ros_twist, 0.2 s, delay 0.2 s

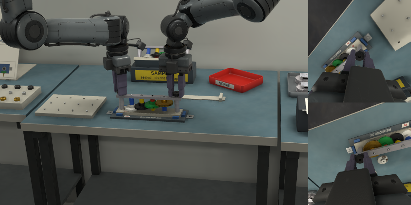R 353 -106 86, 0 0 -100, 10 99 0, 23. L 354 78 86, 0 0 -100, 80 60 0, 25. Base. Camera -1122 -388 693, 89 22 -39, 22 -98 -4

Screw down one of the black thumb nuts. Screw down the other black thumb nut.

right_twist: {linear: {x: 0.000, y: 0.003, z: 0.000}, angular: {x: -0.01, y: 0.04, z: -2.16}}
right_gripper: {position: 0.014}
left_twist: {linear: {x: 0.000, y: 0.000, z: 0.000}, angular: {x: 0.00, y: -0.01, z: -2.17}}
left_gripper: {position: 0.014}
cmd_vel: {linear: {x: 0.000, y: 0.000}, angular: {z: 0.00}}
